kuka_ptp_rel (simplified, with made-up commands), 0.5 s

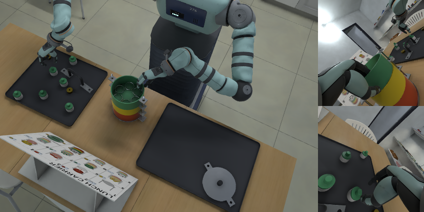R joints 96 96 -97 107 -142 71 -109, 554 -463 78, 0 1 -100, 73 -68 0, 17, tips 13 19 105, 13 60 106, 6 37 62. L joints 66 38 -47 126 47 -82 74, 514 -30 138, 34 -29 -90, -72 54 -44, 17, tips 13 -25 104, 18 -54 105, 3 -55 105. Torso joints 135. Base. Camera 1118 222 1125, -48 -13 -87, -40 91 8

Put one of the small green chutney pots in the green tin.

R: PTP_REL {A1 -1.55, A2 -3.14, A3 -3.08, A4 -1.45, A5 -2.65, A6 -2.92, A7 4.72}
R: GRIP(9.0)
R: SET_thumb({thumb_x 0.1, thumb_y 7.3, thumb_z -0.1})
R: SET_index({index_x 0.2, index_y -8.3, index_z -0.1})
L: PTP_REL {A1 5.36, A2 5.87, A3 5.96, A4 0.87, A5 12.28, A6 -1.66, A7 -1.04}
L: GRIP(18.2)
L: SET_index({index_x 0.0, index_y 0.3, index_z 1.0})
SET_torso({t1 1.7})
